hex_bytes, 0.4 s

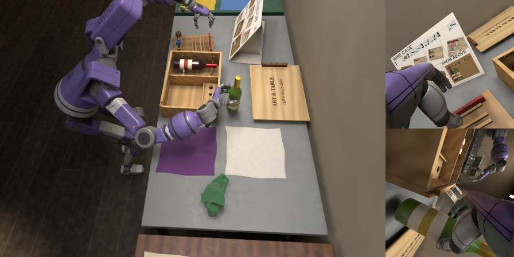R 146 1059 902, 89 32 34, -36 0 93, 51, tips 19 16 125, 21 81 125, 4 82 125, -12 81 122. L 20 1031 1414, 7 100 0, -100 7 -3, 60, tips 15 -9 124, 21 -85 125, 4 -84 125, -13 -86 122. Base. Camera 1202, -4 83 56, 100 4 0

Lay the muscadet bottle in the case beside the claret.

5777FD7277FD7F880FA017F18007F98008008008008008008057F48018008008008008008005F3800800800800800800800800800800800800800800800
